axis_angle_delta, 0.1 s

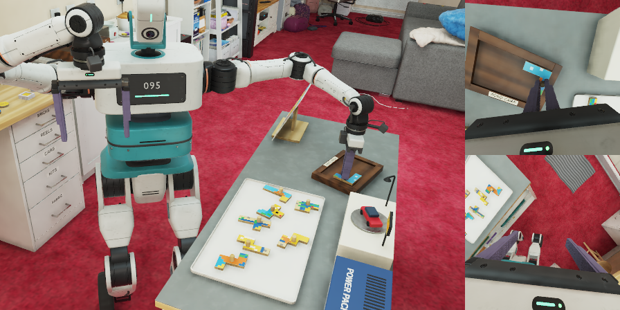R 409 -162 347, 0 0 -100, 0 -100 0, 128. L 265 643 53, 1 0 -100, 91 -41 1, 12. Base. Camera 1351 -136 825, -82 28 -50, 28 96 7

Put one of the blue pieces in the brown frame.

left position: 0.0 0.1 -0.3; rotation: 0.00 -0.01 1.00 0.5; gripper: 0.0
base: 0.0 0.0 0.0
